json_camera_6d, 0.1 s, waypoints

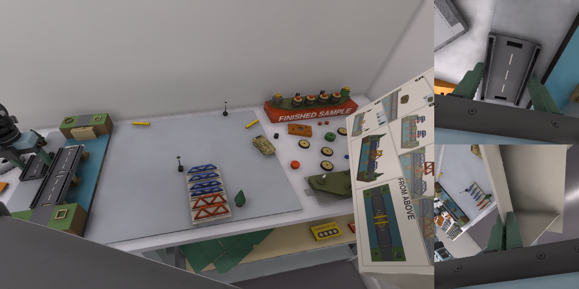R 461 -63 266, -48 46 75, 81 57 16, 3. L -605 68 673, 1 69 72, 97 -18 15, 67. Base. Head 15 46. Camera 1404, 0 -69 -72
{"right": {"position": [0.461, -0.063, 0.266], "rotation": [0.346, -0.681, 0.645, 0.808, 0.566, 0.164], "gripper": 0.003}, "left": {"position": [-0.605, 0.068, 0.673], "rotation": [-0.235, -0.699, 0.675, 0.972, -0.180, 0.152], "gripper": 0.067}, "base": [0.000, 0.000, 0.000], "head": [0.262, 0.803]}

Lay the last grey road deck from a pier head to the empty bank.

{"right": {"position": [0.460, -0.064, 0.266], "rotation": [0.346, -0.682, 0.645, 0.806, 0.567, 0.167], "gripper": 0.003}, "left": {"position": [-0.605, 0.040, 0.645], "rotation": [-0.238, -0.709, 0.664, 0.971, -0.180, 0.156], "gripper": 0.062}, "base": [0.000, 0.000, 0.000], "head": [0.269, 0.803]}
